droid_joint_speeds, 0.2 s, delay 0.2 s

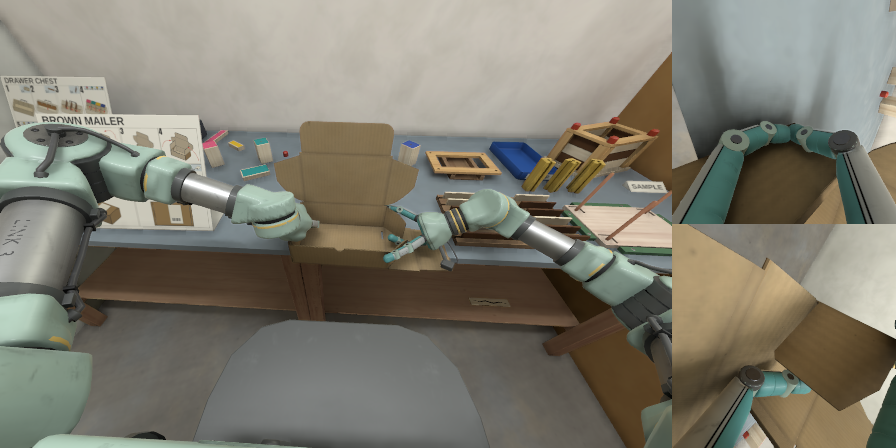R joints 61 51 -66 99 -80 66 102, 489 -116 14, 1 84 -55, 0 55 84, 140, tips 0 22 125, 90 61 130, -92 49 132. L joints 102 32 -115 124 -160 89 110, 537 127 22, 64 0 -77, 66 51 55, 6, tips 0 12 145, 6 3 141, -13 -5 141. Torso joints 207. Base. Head 3 45. Camera 100 4 466, 71 4 -70, 5 -100 0

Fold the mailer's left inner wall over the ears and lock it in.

[0.00, 0.00, 0.00, -0.01, 0.00, 0.00, 0.00, 0.00, 0.000, 0.000, 0.000, 0.000, 0.000, 0.000, -0.030, 0.007, -0.022, 0.01, 0.00, 0.01, 0.00, 0.02, 0.00, -0.01, 1.00, 0.000, 0.013, 0.006, 0.013, 0.001, 0.005, -0.005, -0.002, 0.002, 0.000, 0.000, 0.000, 0.00, 0.00, 0.00]
